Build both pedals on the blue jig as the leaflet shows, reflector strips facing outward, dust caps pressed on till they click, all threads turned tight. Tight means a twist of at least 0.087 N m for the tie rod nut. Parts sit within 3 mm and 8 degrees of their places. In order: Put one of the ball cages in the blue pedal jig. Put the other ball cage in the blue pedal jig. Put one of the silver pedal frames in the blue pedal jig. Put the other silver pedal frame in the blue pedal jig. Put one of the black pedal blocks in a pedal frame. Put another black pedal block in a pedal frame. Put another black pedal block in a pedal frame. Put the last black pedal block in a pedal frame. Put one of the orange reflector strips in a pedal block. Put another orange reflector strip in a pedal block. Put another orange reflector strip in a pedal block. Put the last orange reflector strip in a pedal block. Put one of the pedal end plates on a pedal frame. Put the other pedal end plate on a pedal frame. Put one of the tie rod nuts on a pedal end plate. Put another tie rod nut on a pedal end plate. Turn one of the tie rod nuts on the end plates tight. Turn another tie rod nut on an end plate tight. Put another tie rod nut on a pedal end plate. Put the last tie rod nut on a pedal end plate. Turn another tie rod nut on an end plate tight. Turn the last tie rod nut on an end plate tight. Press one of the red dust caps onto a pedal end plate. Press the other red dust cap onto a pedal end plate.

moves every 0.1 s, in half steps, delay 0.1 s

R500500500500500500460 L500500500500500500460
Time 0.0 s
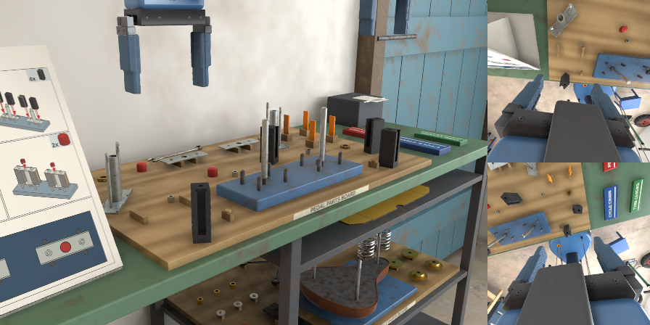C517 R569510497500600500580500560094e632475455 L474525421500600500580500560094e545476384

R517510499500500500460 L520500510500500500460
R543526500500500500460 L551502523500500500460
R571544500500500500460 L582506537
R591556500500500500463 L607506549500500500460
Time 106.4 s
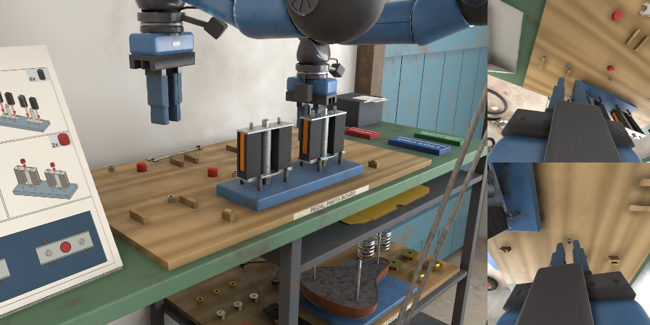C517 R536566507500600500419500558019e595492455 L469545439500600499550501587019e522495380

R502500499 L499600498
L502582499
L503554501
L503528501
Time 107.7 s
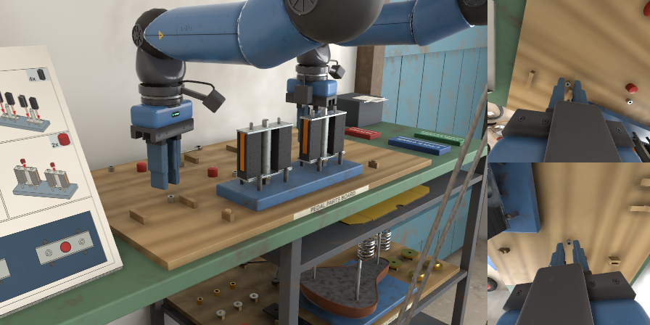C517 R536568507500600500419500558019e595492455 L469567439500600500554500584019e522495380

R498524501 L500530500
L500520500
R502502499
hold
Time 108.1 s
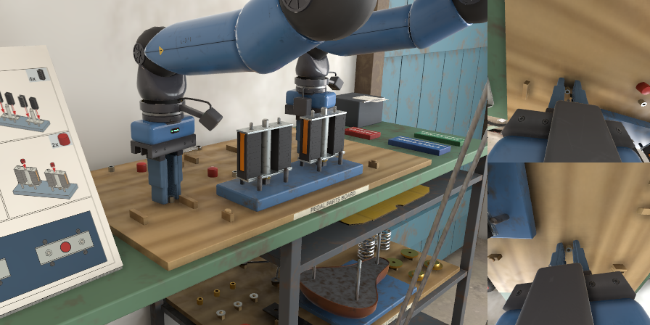C517 R535573507500600500418500557019e593491456 L469573439500600500562500579019e521494382

R502500499500500500487 L502498499500500500487
hold
hold
hold
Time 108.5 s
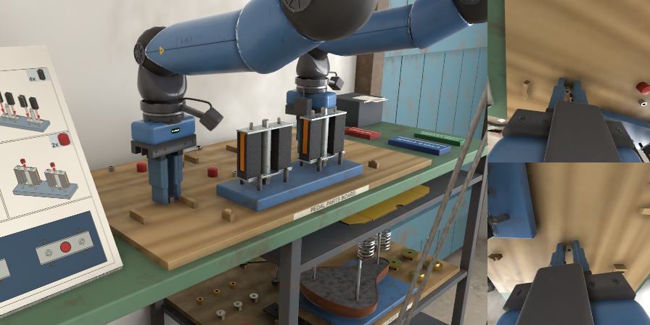C517 R536573507500600500418500557019e593491456 L469573439500600500562500579019e521494381

hold
hold
hold
hold
R500496500 L500496500
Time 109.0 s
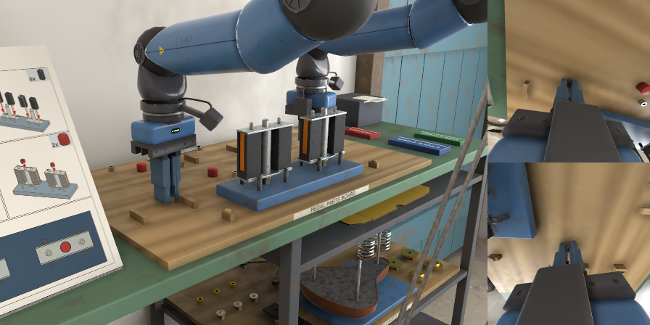C517 R536573507500600500418500557010e593491456 L469573439500600500562500579009e521494381

R500486500e498484501 L500486500e498486501
R500476500e498474501 L500476500e498474501
R500478500e498476501 L500478500e498476501
hold
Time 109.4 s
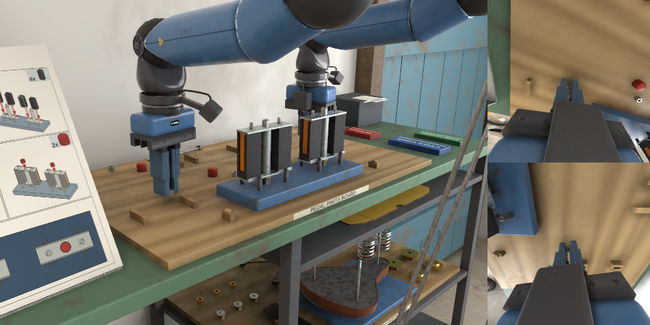C517 R536569507500600500418500557010e593489456 L469569439500600500562500579009e521491381

hold
R500500500
hold
hold
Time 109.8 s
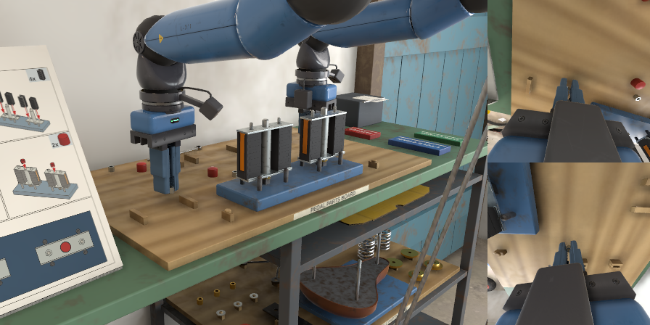C517 R536569507500600500418500557010e593487456 L469569439500600500562500579009e521490381

R500462500 L500468500
R501424497 L500432500
R501396494 L502406499
R500386488499498498500 L508394497
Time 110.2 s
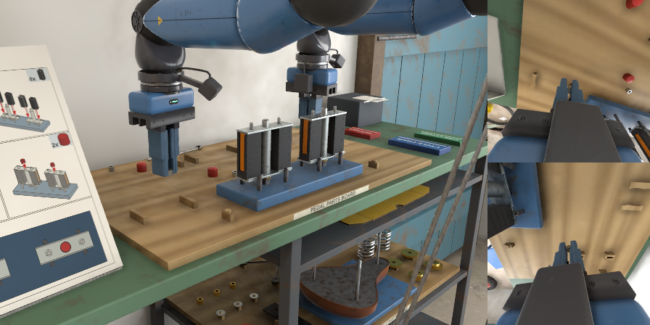C517 R536558506499600500418499557010e595488454 L469559439499600500562500579009e522491380

R500400471499486498500 L522396500499496498500
R498422453499468498500 L538410504499488498500
R496448443499438498500 L565438508499470498500
R496470436499414498500 L588464510499450498500
